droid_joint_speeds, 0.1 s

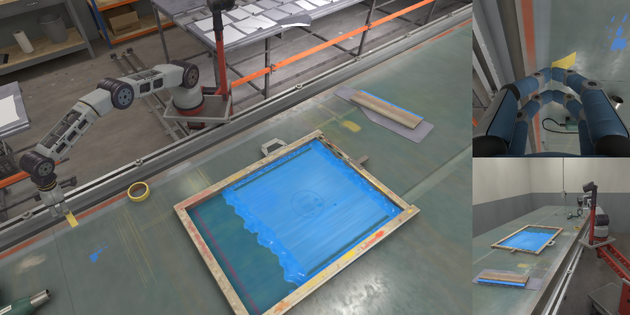R joints 22 64 37 -4 70 -66, 1028 -328 136, 12 -13 -98, 71 70 -1, 0, tips 18 -4 146, 18 6 146, -18 6 145, -18 -3 146. Torso joints 411. Base. Camera 1556 472 1097, -66 -12 -74, -12 99 -6

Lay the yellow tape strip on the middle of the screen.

[-0.01, -0.04, 0.07, 0.00, -0.04, 0.01, 1.00, 0.000, 0.000, 0.000, 0.000, 0.000, 0.000, 0.000, 0.000, 0.000, 0.000, 0.000, 0.000, 0.000, 0.000, 0.000, 0.00]
